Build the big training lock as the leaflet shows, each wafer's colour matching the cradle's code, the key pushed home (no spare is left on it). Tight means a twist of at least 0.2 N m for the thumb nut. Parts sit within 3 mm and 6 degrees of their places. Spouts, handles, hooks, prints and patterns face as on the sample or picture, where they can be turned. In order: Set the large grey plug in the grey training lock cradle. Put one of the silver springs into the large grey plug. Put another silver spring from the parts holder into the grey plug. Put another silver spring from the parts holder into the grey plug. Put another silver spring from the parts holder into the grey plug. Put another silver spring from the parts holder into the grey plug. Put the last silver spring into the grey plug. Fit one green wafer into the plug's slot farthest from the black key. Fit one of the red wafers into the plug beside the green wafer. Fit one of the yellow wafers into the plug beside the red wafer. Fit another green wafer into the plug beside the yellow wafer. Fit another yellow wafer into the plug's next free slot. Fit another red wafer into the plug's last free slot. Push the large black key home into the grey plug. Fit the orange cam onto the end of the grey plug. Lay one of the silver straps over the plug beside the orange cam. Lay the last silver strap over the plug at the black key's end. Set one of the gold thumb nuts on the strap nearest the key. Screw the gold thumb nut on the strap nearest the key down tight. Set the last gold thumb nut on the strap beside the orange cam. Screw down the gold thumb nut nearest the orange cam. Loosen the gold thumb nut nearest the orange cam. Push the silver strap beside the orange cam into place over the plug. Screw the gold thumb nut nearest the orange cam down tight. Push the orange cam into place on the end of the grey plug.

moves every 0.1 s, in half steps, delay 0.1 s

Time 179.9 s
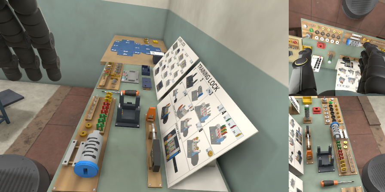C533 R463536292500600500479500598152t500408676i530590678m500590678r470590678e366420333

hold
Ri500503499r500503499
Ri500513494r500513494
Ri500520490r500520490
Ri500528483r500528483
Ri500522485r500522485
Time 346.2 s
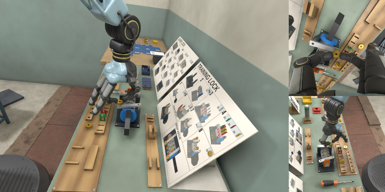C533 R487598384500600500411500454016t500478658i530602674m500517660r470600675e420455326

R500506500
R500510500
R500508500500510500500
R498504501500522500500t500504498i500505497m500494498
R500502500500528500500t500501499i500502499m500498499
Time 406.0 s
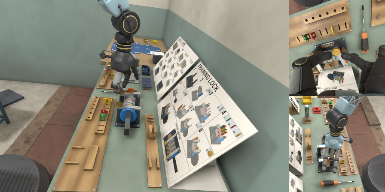C533 R487595408500600500526500596027t500474658i530624657m500524660r470623658e414444370

R510424472500482500500t500490500m500510500r500502499
R517424455501480502500t500488505m500511505
R521432446501482502500t500489509m500511509
R518440449500484500500t500492508
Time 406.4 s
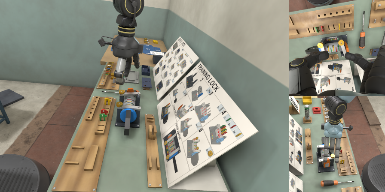C533 R490579400500600500512500599052t500462662i530625657m500537665r470625656e407438362

R511458462500488500500
R508474477500492500500t500496503
R505490488t500499500
R503496496t500500499
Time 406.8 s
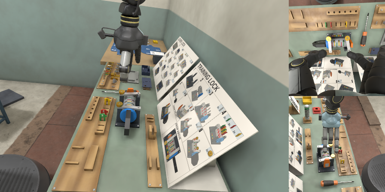C533 R492573394500600500506499600062t500456669i530625657m500541669r470624657e404436358

Rt500502498
hold
Rt500501499
hold
hold
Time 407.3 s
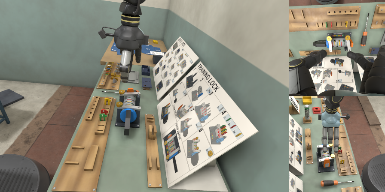C533 R492572394500600500506500600060t500458667i530625657m500541669r470624657e404436358

hold
R497506504t500503496m500496495
R497514511500504500500t500506491m500493491
R493524522500508500500t500509492m500491492
R487534532500510500500t500509494m500490495
R483546541500512500500t500506498m500491498
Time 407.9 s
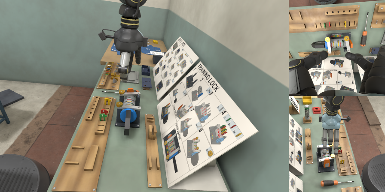C533 R490577398500600500511500599042t500466658i530625657m500531661r470624657e406437361

R482554546500516500500t500504500
R484560542500516500500t500503501
R487560534500514500500t500503501
R494556519500512500500t500503501m500499500
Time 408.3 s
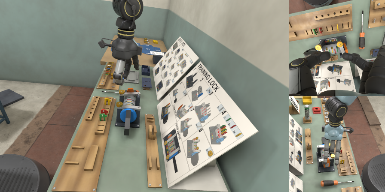C533 R487588406500600500521500598032t500470657i530625657m500525660r470624657e411442368

R498550505500510500500
R498536501500506500500
R497522499500504500500
R499510498
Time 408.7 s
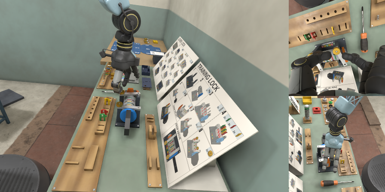C533 R487598408499600500528500596029t500473658i530625657m500525660r470624657e415446371

hold
hold
hold
hold
hold
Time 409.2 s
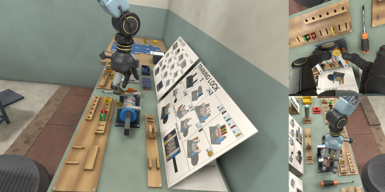C533 R487599408499600500528500596028t500473658i530625657m500525660r470624657e416446371

hold
R500506500
R500514500t500501500m500499500
R500512500t500504500m500495500
R500506500
Rt500504500m500495500
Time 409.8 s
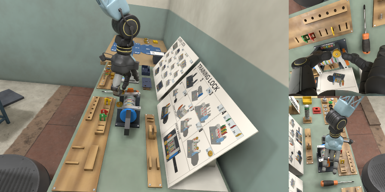C533 R487601408499600500528500596024t500475658i530625657m500522660r470624657e417447371

R500500500502496499500t500504500m500495500
R500500500502482499500m500495500
R500498500500468500500t500504499m500495500
R498500501500460500500t500499499m500499499
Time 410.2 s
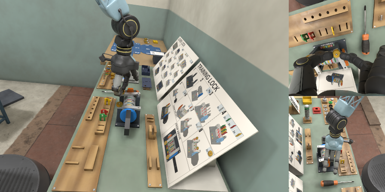C533 R487601408500600500519500598017t500478659i530625657m500518661r470624657e417447369

R498502501500458500500t500504497i500498502m500491495r500498501
R499502498500458500500t500510494i500494505m500483490r500495504
R499500498500460500500t500514492i500492507m500478487r500492507
R499500498500460500500i500492506r500493506
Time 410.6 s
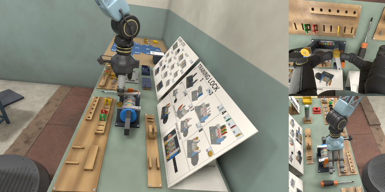C533 R487601408500600500488500599018t500477658i530621660m500518660r470618663e419448365

R499500498500458500500t500515492i500492506m500477487r500494504
R499500498500458500500i500492506r500495504
R499500498500458500500i500492505r500497502
R499502498500458500500t500514492i500492505
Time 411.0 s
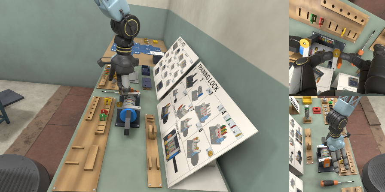C533 R486601408500600500458500591017t500478659i530612667m500518660r470608670e420449361

R500502500500458500500
R499500498500460500500i500493504r500498501
R499500498500462500500
R500502500500476500500i500494503r500497502
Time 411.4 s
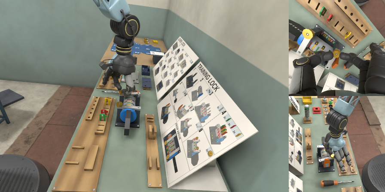C533 R486601408500600500432500574016t500478659i530603673m500517660r470607671e421450357

Ri500496502r500496502
R500502500500498500500
Ri500497501r500498501
R500502500500496500500t500513492r500497501
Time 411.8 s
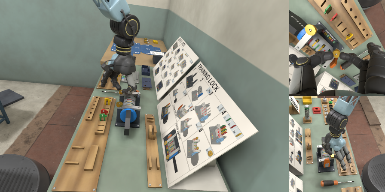C533 R486601408500600500427500568016t500478659i530598675m500517660r470603673e421451357

R499500498500480500500
R499500498500464500500i500498501m500479487r500497502
R499500498500456500500r500496502
R499502498500454500500
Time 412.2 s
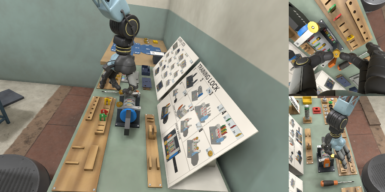C533 R486601408500600500416500554016t500478659i530596676m500517660r470600674e422451354

R500502500501454502500r500499500
R500500500501454502500r500499500
R500502500500454500500
R500502500500454500500r500497501
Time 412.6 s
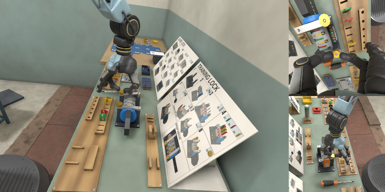C533 R486601408500600500402500521016t500478658i530595676m500517660r470597676e424454349

R500502500500454500500
R500502500500458500500
R500502500500474500500
hold
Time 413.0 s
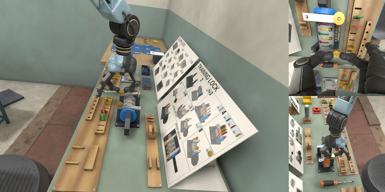C533 R486601408500600500401500489016t500478658i530595677m500517660r470594676e425456345

hold
Rt500510494m500483491
Rt500503498m500494497
Rt500499500m500500501
Rm500501500
Rt500499500
R500500500t500498500m500502500
Rt500496500m500504500
Rt500495500i500510495m500508500r500510495
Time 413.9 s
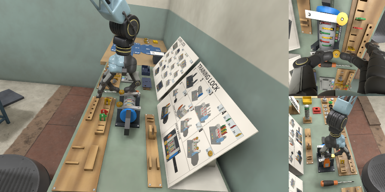C533 R486601408500600500401500488020t500476658i530595677m500519660r470594676e425456345

Rt500497500i500517491m500506500r500519489
Ri500517490m500503500r500520488
Ri500516489r500519487
Ri500514490r500513491
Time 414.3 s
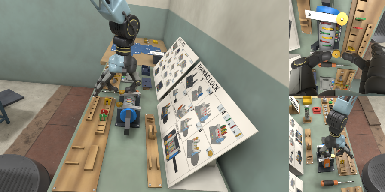C533 R486601408500600500401500488028t500473658i530613666m500525660r470615664e425456345

R500500500500506500500i500511491r500508493
R500500500500534500500r500504497
R500498500500562500500i500503497r500502498
R501498502500574500500
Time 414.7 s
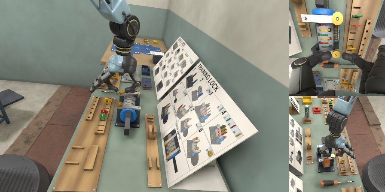C533 R486601408500600500401500513028t500473658i530623658m500525660r470625657e424454348

R501498502500578500500i500501499
R500502500500578500500r500504497
R500504500500576500500r500503497
R500508500500574500500r500503497
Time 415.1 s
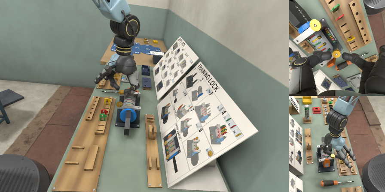C533 R486601408500600500425500566028t500473658i530624657m500525660r470624658e422451356

R501510497500568500500
R503508489500542500500
R506502477500514500500
R495500469
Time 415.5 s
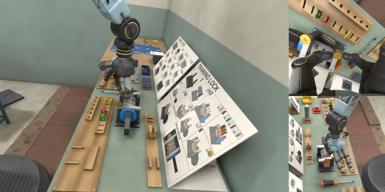C533 R487603406500600500451500587032t500473658i530624657m500528661r470624657e421450360

R481500469
R475500491m500494498
R474500519m500493498
R477500537m500498499
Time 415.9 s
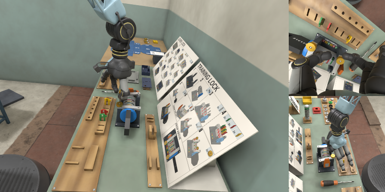C533 R482603404500600500451500587028t500473658i530624657m500524660r470624657e419448359

R484500538
R507500526
R531500515
R541498521t500502499
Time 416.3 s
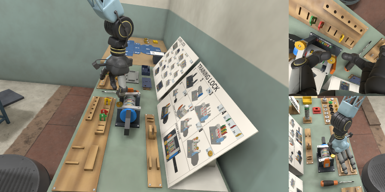C533 R483603409500600500451500587031t500470659i530624657m500524660r470624657e420449362

R538500529
R528500514t500506498m500501501
R522500490t500508497
R519500467
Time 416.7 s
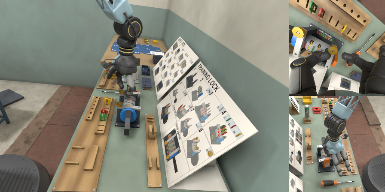C533 R489603411499600500450500587028t500473658i530624657m500524660r470624657e423452362

R514500463t500502499
R492500472t500499501
R472500481t500498501
R465500473m500496498
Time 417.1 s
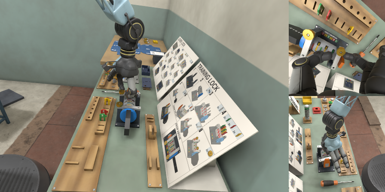C533 R487603406500600500450500587032t500474658i530624657m500529662r470624657e422451359

R469502467m500494498
R474500489m500492497
R475500520m500492497
R476500540m500498499
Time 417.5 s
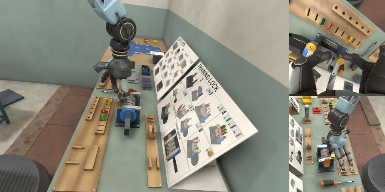C533 R482603404500600500450500587026t500473658i530624657m500523659r470624657e419448359

R482500539m500501501
R507500526m500502501
R531500515m500502501
R541500521
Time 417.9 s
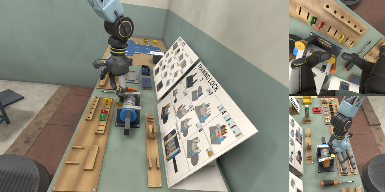C533 R483603409500600500451500587031t500470659i530624657m500524660r470624657e420449362

R538500529t500504498
R528500514t500507498
R521500489
R519500467t500506498
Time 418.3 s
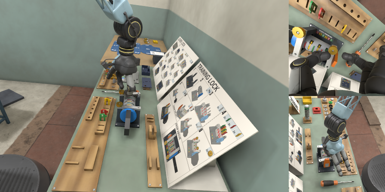C533 R489603411499600500450500587028t500473658i530624657m500524660r470624657e423452362

R514500463t500502499
R493500474t500499500
R472500481
R465500473m500496499
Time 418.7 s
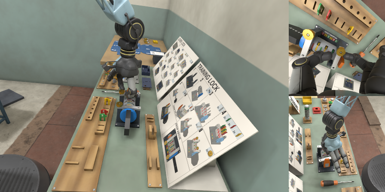C533 R488603406500600500450500587032t500474657i530624657m500529661r470624657e422451360

R469500467m500494498
R473500487m500493498
R475500520m500492497
R477500542m500498499
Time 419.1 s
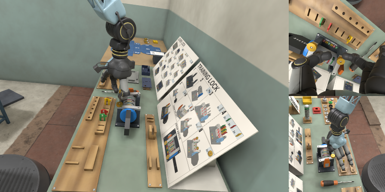C533 R482603404500600500450500587027t500473657i530624657m500523660r470624657e419448359

R483500541m500501500
R507500526m500502501
R530500514
R541500521
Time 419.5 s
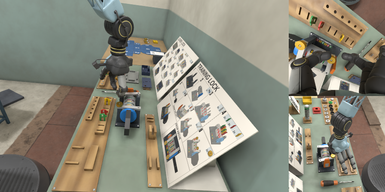C533 R483603409500600500451500587031t500470659i530624657m500524660r470624657e419449362

R538502529t500504499
R526502515t500506498
R521500489t500508498
R520500469
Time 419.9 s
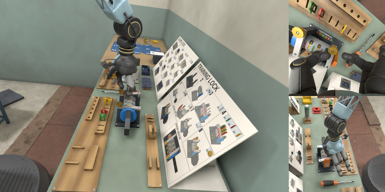C533 R489603411500600500450500587028t500473658i530624657m500524660r470624657e423452362

R514500463t500502500
R492500472t500499500
R472498481
R465500473
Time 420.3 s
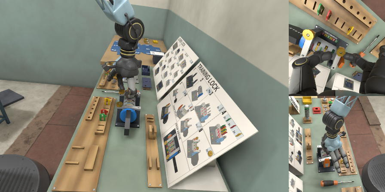C533 R488603406500600500450500587032t500474658i530624657m500529661r470624657e422451360

R469502467m500494498
R474500489m500493498
R476500519m500493498
R476500540m500498500
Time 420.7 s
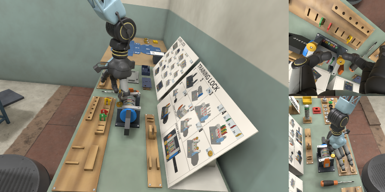C533 R482603405500600500450500587026t500473657i530624657m500523660r470624657e419448359

R482500539m500501500
R507500526
R531500515
R541500521t500501500
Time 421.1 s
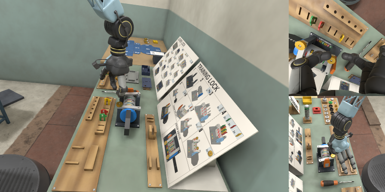C533 R483603409500600500451500587031t500470659i530624657m500524660r470624657e420449362

R537500530t500504499
R526500515
R522500490t500508498
R520500469t500507498
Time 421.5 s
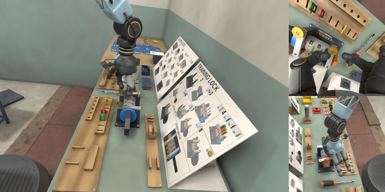C533 R489603411499600500450500587029t500472658i530624657m500524660r470624657e423452362

R514500463t500502499
R494500472t500499500
R472500481
R464500474
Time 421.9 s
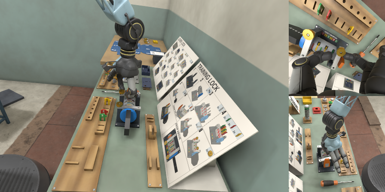C533 R488603406500600500450500587032t500474658i530624657m500529661r470624657e422451360

R469500467m500494499
R473500487
R477500517m500493498
R485500524m500498499
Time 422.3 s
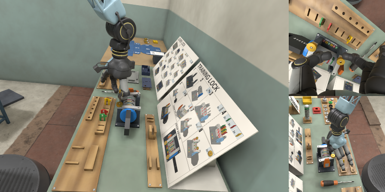C533 R482603404500600500450500587027t500473658i530624657m500524660r470624657e419448359

Rm500501500
hold
hold
R490500519
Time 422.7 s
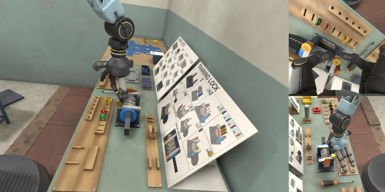C533 R482603405500600500450500587027t500474658i530624657m500524660r470624657e419448360

R487500532
R506500528
R529500516
R542498523
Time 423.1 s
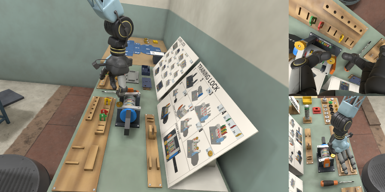C533 R482603409500600500451500587031t500470659i530624657m500524660r470624657e419449362

R541500530t500504499
R530500513t500507498
R521500489t500508497
R518500470t500507498
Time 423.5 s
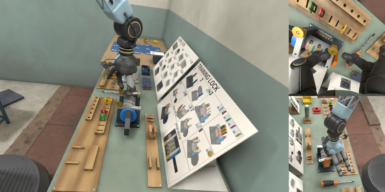C533 R489603411499600500450500587028t500473658i530624657m500524660r470624657e423452362

R513500466t500502499
R494500472t500499500
R474498480t500498501
R465500473m500496499
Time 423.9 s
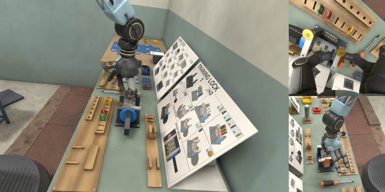C533 R488603406500600500450500587032t500474657i530624657m500529661r470624657e422451360

R469502467m500494498
R473500487t500499500m500493498
R475500520m500493498
R477500542m500497499
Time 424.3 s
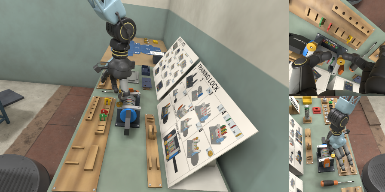C533 R482603404500600500450500587027t500474658i530624657m500524660r470624657e419448359

R483500541m500501500
R506500524
R528500514
R541500521
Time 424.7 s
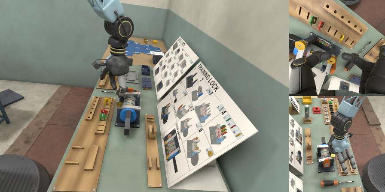C533 R482603409500600500451500587031t500470659i530624657m500524660r470624657e420449362

R538500529t500504499
R529500516t500507498
R522498490t500508497
R519500467t500507498
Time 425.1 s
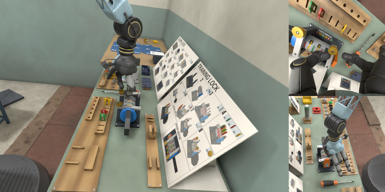C533 R489603411499600500450500587028t500473658i530624657m500524660r470624657e423452363

R512500464t500502499
R489500483t500499500
R466498504m500499500
R470488507t500498501
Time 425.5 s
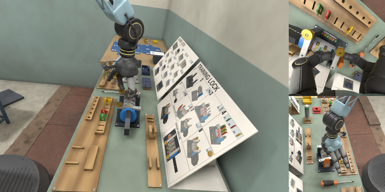C533 R488603408500600500450500587028t500474657i530624657m500526660r470624657e422451361

R489478501
R500484500
hold
R499500503
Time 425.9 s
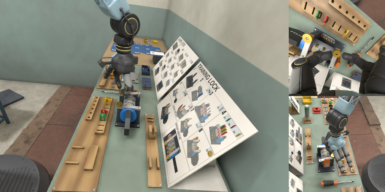C533 R486600408500600500450500587028t500473658i530624657m500525660r470624657e419449360

hold
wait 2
R500498500
R500496500
R500492500
